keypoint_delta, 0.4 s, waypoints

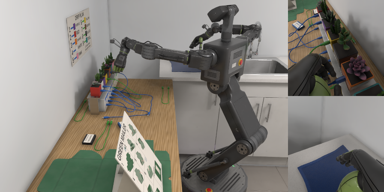R 416 565 2190, -36 91 -22, -52 0 86, 96, tips 15 -12 123, 21 106 124, 4 106 125, -13 107 122, -28 104 102. L -215 624 1784, -41 89 22, 8 -21 98, 9, tips 18 -30 106, 17 -64 108, 6 -43 74, -10 -40 66, -21 -39 59. Base. Camera 764, 0 41 91, 100 1 0

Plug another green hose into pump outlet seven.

R500500499501499501501499501t500500500i500500500 L546487491510502504501498514t500500500i499500500m500500500r500500500l500500500 B500500500
